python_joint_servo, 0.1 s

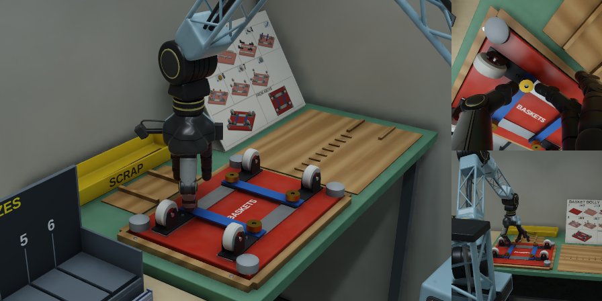R joints -24 39 -21 102 19 43 42, 724 91 66, 0 -1 -100, 65 -76 1, 28, tips 0 -27 175, 30 96 175, 0 25 177, -30 97 175. Torso joints 468. Base. Camera -117 961 695, 60 -69 -40, -76 -66 1
arm.servo_j([-0.414, 0.673, -0.370, 1.782, 0.328, 0.745, 0.733])
arm.gripper.move(0.028)
arm.move_thumb(0.000, -0.027, 0.175)
arm.move_index(0.030, 0.096, 0.175)
arm.move_middle(0.000, 0.025, 0.177)
arm.move_ring(-0.030, 0.097, 0.175)
torso.move(0.468)
base.move(0.000, 0.000, 0.000)

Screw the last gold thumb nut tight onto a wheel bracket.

arm.servo_j([-0.428, 0.625, -0.388, 1.776, 0.305, 0.798, 0.751])
arm.gripper.move(0.051)
arm.move_thumb(0.000, -0.040, 0.176)
arm.move_index(0.030, 0.116, 0.164)
arm.move_middle(0.000, 0.037, 0.178)
arm.move_ring(-0.030, 0.114, 0.165)
